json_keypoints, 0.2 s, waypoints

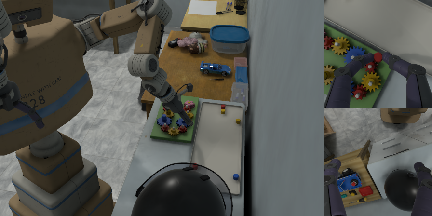R 344 -278 357, 0 0 -100, 0 100 0, 126, tips 0 -74 146, 0 74 147. L 456 303 76, 33 43 -84, 80 -60 1, 13, tips 0 15 146, 0 -14 146. Base. Camera 921 -544 856, -45 66 -60, 83 56 0
{"right": {"points": [344.2, -278.1, 476.8, 343.9, -351.0, 356.7, 343.9, -204.9, 356.9], "thumb": [0.0, -74.4, 146.1], "index": [0.0, 73.6, 146.7]}, "left": {"points": [416.7, 252.4, 177.6, 469.4, 293.8, 76.7, 443.3, 313.2, 76.3], "thumb": [0.0, 15.2, 145.8], "index": [0.0, -13.9, 146.4]}, "base": [0.0, 0.0, 0.000]}

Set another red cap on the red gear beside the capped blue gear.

{"right": {"points": [343.9, -278.2, 477.0, 343.8, -351.2, 357.0, 343.8, -205.1, 357.1]}, "left": {"points": [370.7, 227.5, 172.7, 413.8, 276.1, 71.3, 396.8, 286.9, 71.2], "thumb": [0.0, 5.8, 141.9], "index": [0.0, 0.7, 140.8]}, "base": [0.1, -0.1, 0.000]}
